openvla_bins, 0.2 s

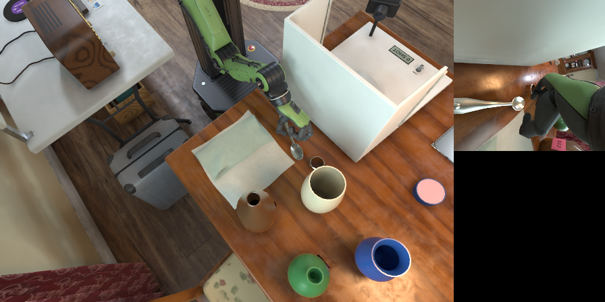R 209 -39 989, -9 78 62, 91 32 -27, 21, tips 17 22 106, 17 72 108, 6 43 75, -10 40 67. Camera 983, -14 -36 -92

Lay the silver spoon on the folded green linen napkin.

131 127 135 106 115 116 55 128 128 128 128 128 128 128 128 128 128 128 128
